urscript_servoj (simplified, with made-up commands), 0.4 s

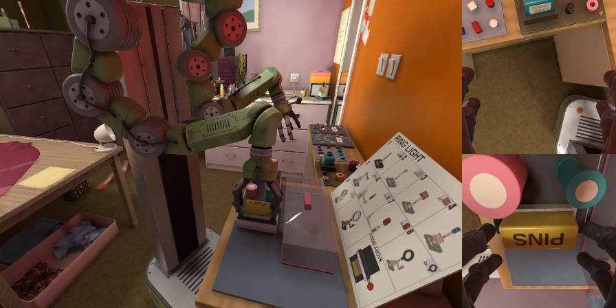R joints -37 -27 61 72 40 -138 60, 383 -38 84, 9 -20 -98, 90 44 -1, 87, tips 19 -51 147, 18 51 146, -18 50 146, -18 -50 146. L joints 66 -49 50 116 61 -122 84, 265 411 151, 40 12 -91, 21 -98 -4, 126, tips 18 74 147, 18 -74 147, -18 -74 147, -18 74 147. Torso joints 747. Base. Camera 640 -443 495, -58 68 -45, 77 64 -3
right: servoj([-0.6433, -0.4725, 1.0594, 1.2515, 0.6917, -2.4101, 1.0421])
right: rq_move(80)
right: set_thumb([0.019, -0.051, 0.147])
right: set_index([0.018, 0.051, 0.146])
right: set_middle([-0.018, 0.050, 0.146])
right: set_ring([-0.018, -0.050, 0.146])
left: servoj([1.1445, -0.8636, 0.8732, 2.0198, 1.0637, -2.1342, 1.4704])
left: rq_move(0)
left: set_thumb([0.018, 0.074, 0.147])
left: set_index([0.018, -0.074, 0.147])
left: set_middle([-0.018, -0.074, 0.147])
left: set_ring([-0.018, 0.074, 0.147])
set_torso([0.747])
set_base([0.000, 0.000, 0.0000])

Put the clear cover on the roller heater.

right: servoj([-0.6295, -0.4506, 1.1018, 1.2538, 0.7983, -2.5230, 1.1074])
right: rq_move(97)
right: set_thumb([0.019, -0.045, 0.147])
right: set_index([0.018, 0.046, 0.147])
right: set_middle([-0.018, 0.044, 0.146])
right: set_ring([-0.018, -0.044, 0.146])
left: servoj([1.1441, -0.8618, 0.8695, 2.0189, 1.0610, -2.1302, 1.4675])
set_torso([0.748])
